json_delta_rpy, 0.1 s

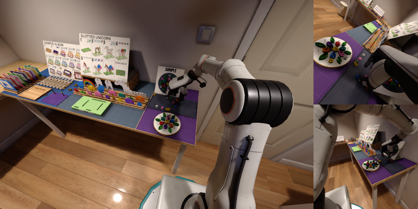R 606 200 67, -1 0 -100, -10 99 0, 25, tips 21 34 176, 21 99 178, 9 62 106, -14 58 93, -30 55 85. Camera 20 177 611, 68 17 -71, 25 -97 0

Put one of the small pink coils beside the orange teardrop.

{"arm": {"position": {"x": 9.4, "y": 2.0, "z": -4.4}, "rotation": {"roll": -0.1, "pitch": -0.2, "yaw": 1.1}}}
